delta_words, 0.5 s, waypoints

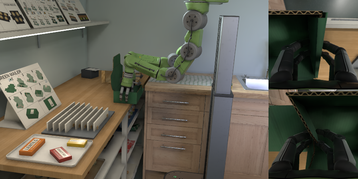R -13 578 2019, 1 100 -1, -16 -1 -99, 0, tips 18 -1 143, 18 13 141, -18 4 142, -18 -10 145. L -51 567 1823, -14 99 3, -20 0 -98, 18, tips 18 18 145, 18 -16 144, -18 -13 144, -18 19 144. Base. Camera 1477, 1 27 96, 100 -2 0

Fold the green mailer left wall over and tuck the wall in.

R down 3 tipaway 0t501511494i500484493m500486492r500514494 L down 2 near 2 tipaway 0 close 18t500483494i500519493m500523491r500476491
